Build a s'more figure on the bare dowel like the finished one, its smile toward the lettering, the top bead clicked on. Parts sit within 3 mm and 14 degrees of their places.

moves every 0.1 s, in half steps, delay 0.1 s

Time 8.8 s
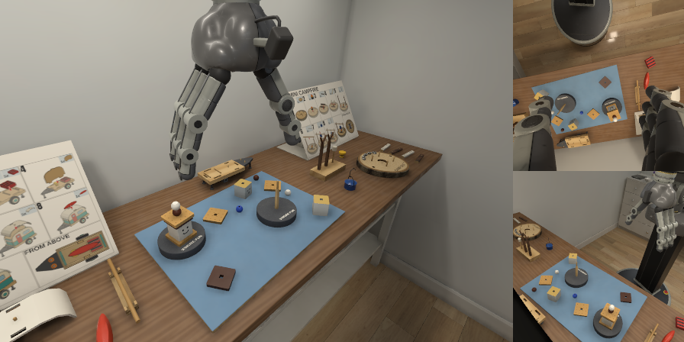C529 R494536337500600500411500455152t500408676i530590678m500590678r470590678e567434279

hold
B505500500
B517500500
B532500500
B545500500
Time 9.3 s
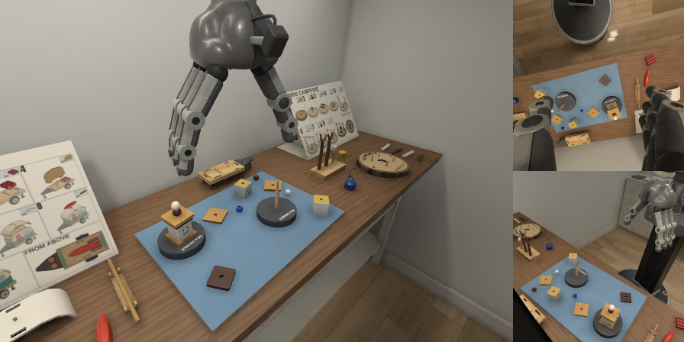C529 R492535341500600501411500455152t500408676i530590678m500590678r470590678e566434282

B552500500
B553500501
B548500501
B538500500
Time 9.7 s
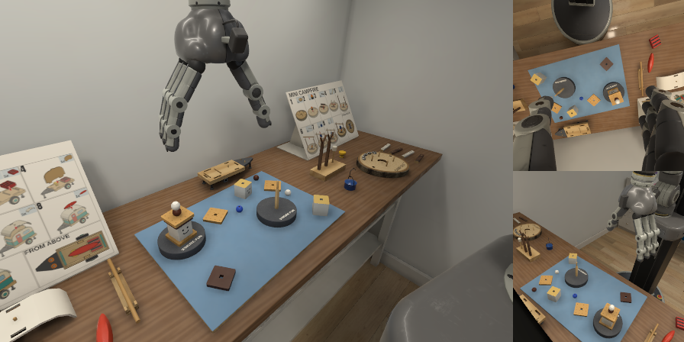C529 R481536361500600500411500455152t500408676i530590678m500590678r470590678e556434301

B523500500
hold
hold
hold
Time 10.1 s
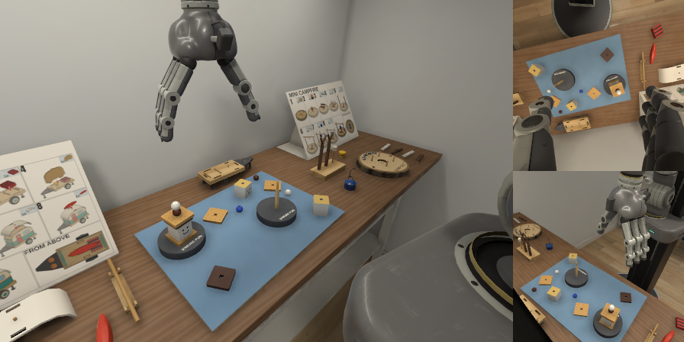C529 R478536369500600500411500455152t500408676i530590678m500590678r470590678e551434311

hold
hold
hold
hold
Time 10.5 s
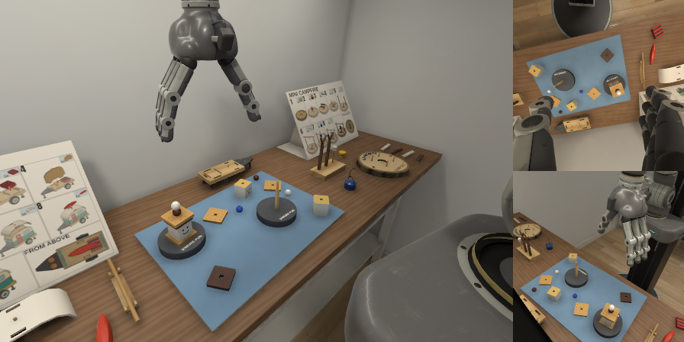C529 R478536369500600500411500455152t500408676i530590678m500590678r470590678e551434311

Ri500504499r500504499
Ri500514494r500514494
Ri500522488r500522488
Ri500521488r500521488
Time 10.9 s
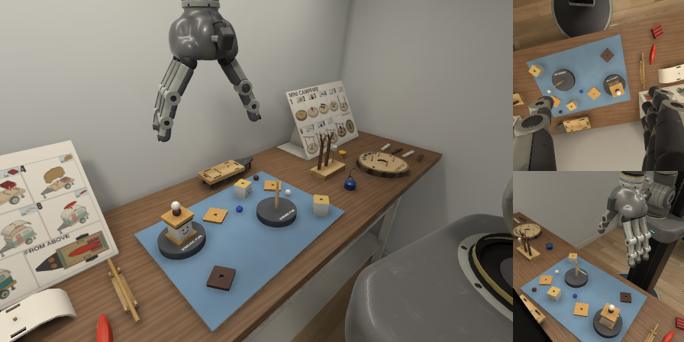C529 R478536368500600500411500455152t500408676i530598675m500590678r470598675e551434311

Ri500516489r500516489
Ri500514489r500514490
Ri500506495r500506495
Rr500506495
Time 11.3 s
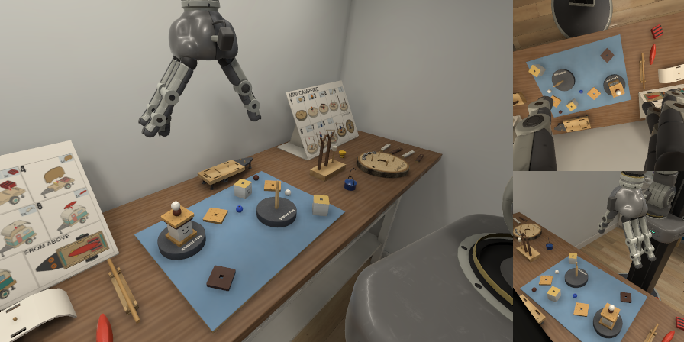C529 R478536368500600500411500455152t500407676i530616664m500590678r470617664e551434311

Rt500502500i500508493m500499500r500506494
R500506503t500510500m500490500
R498512506500502500500t500512500m500488500
R497520510500504500500t500511500i500503497m500489500
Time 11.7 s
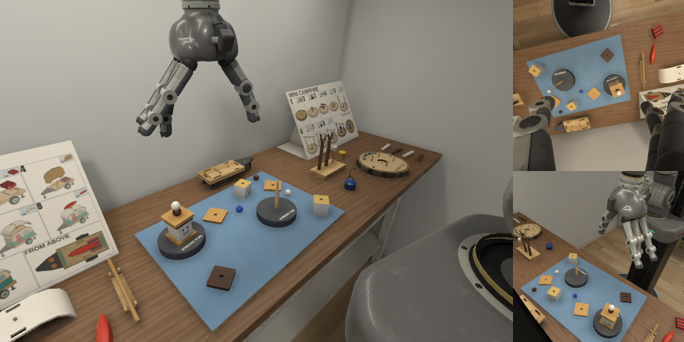C529 R478536369500600500411500455148t500413677i530622659m500584679r470619662e551434311

R495524514500506500500t500509499m500490499
R496528517500508500500t500508499m500489499
R495532518500508500500t500507499m500489499
R495536518500508500500t500506500m500488500
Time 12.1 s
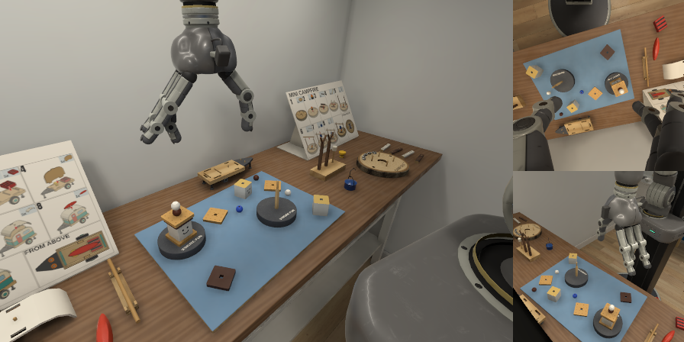C529 R477542372500600500408500460123t500424676i530621660m500570678r470619662e549436314

R493542520500510500500t500507500m500487500
R494544523502512501500t500508500m500487500
R494546523502514501500t500509500m500488500
R494546523502514501500t500509500m500487498
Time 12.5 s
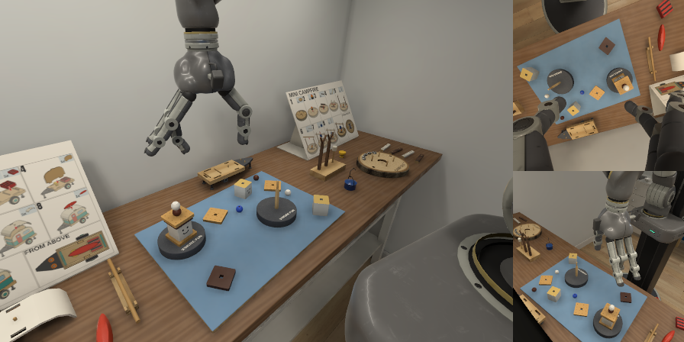C529 R475551377500600500405500468101t500431676i530621660m500556678r470619662e545439320

R493546524500514500500t500509500m500488493
R493548524500516500500t500509500m500488488
R494548523502516501500t500510500m500494493
R495546521502516501500t500510500m500496493
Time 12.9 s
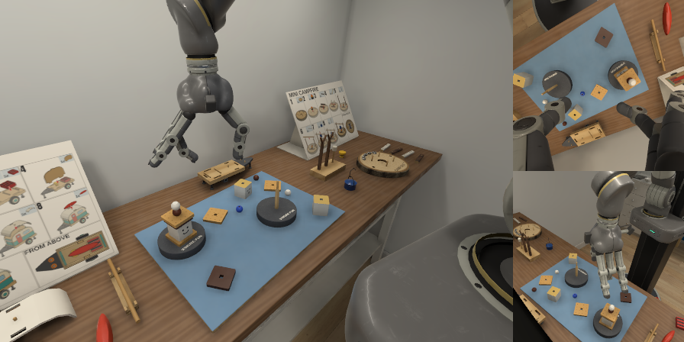C529 R474562382501600500402501480076t500441676i530621660m500540669r470619662e540443327

R493546520502516501500t500510499
R492548521500516500500t500511492
R494548523500516500500t500512488
R495548521502516501500t500509495m500496499
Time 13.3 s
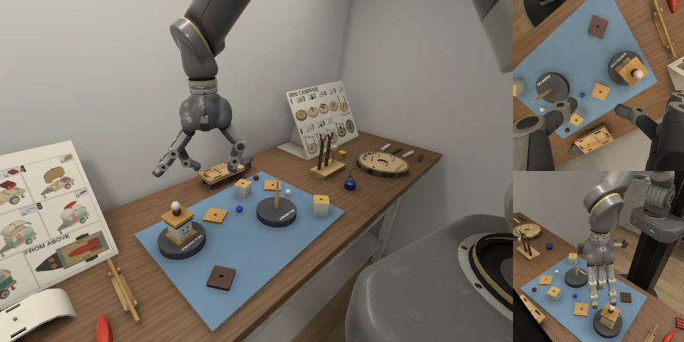C529 R472573387501600500400501492061t500453673i530621660m500537665r470619662e535448332

R495548518500516503500t500498503m500501500
R493548520500516503500t500501498m500501500
R495548521500516500500t500503497m500497499
R496548517500514500500t500500497m500501500
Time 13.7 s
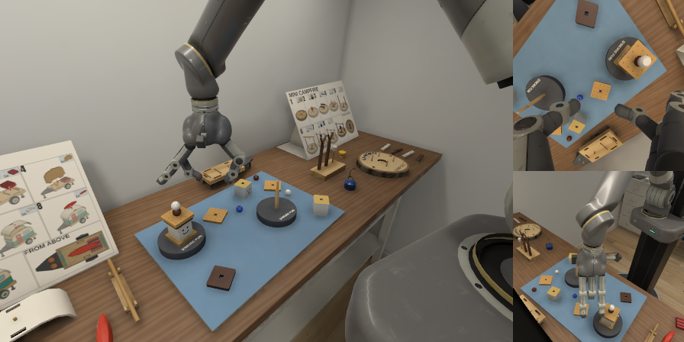C529 R471584391500600500400500505056t500458669i530621660m500537664r470619662e530454338

R494550515502514501500t500501495
R496550517502514501500i500505496r500503497
R497550515502514501500
R496546512500512500500r500506495
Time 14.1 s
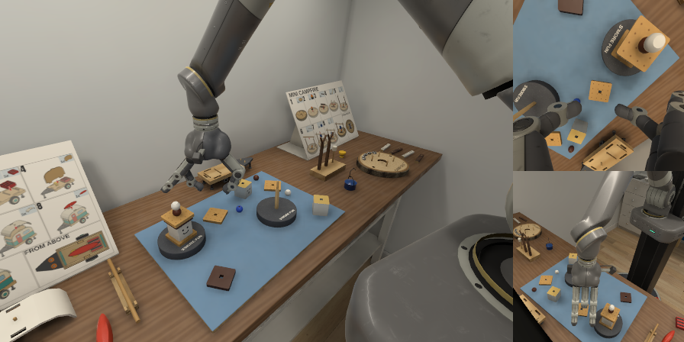C529 R470595395500600500401500516053t500461663i530623659m500537664r470618663e525461343

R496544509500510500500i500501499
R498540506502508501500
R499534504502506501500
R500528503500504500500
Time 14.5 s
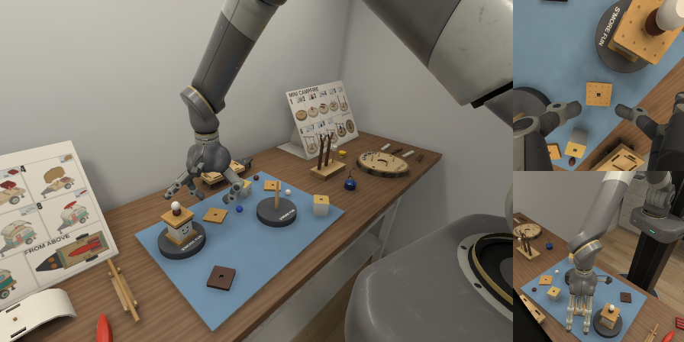C529 R469604397500600500403500523054t500460662i530625657m500537664r470624658e521467347

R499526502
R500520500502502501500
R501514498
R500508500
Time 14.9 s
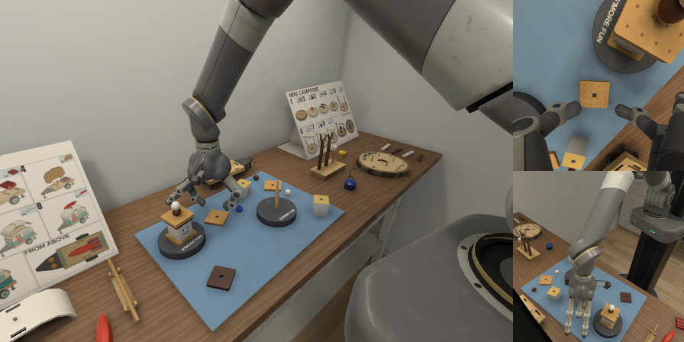C529 R469609397500600500403500525054t500460663i530625657m500537664r470625657e519470349

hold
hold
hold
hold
